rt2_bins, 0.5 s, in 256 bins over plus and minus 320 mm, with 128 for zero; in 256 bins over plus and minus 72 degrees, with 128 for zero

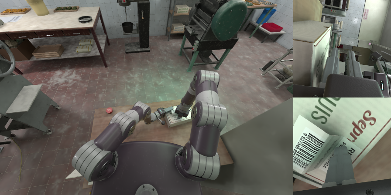R 407 -270 87, -2 -1 -100, -50 -87 2, 0. L 472 -210 109, 43 -90 1, -1 0 100, 15. Base. Head 0 54. Camera 14 -1 916, 58 0 -81, 0 -100 0

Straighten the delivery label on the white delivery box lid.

0 128 128 130 128 128 128 255 117 147 131 127 128 128 146 128 128 128 128 128
